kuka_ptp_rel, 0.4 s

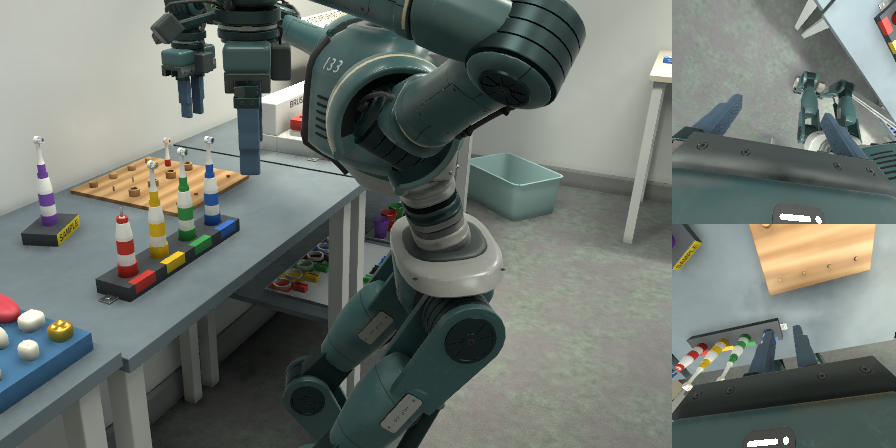R joints 98 64 -79 120 -77 104 88, 373 -264 1023, 0 0 -100, -50 -86 0, 26. L joints 32 121 4 127 135 -102 34, 233 345 1138, 0 0 -100, 0 -100 0, 110. Torso joints 350. Base. Camera 199 1117 1381, -7 -91 -40, -100 8 1

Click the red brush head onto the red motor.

R: PTP_REL {A1 -2.43, A2 6.90, A3 0.52, A4 -11.73, A5 -5.36, A6 1.33, A7 -19.39}
R: GRIP(28.3)
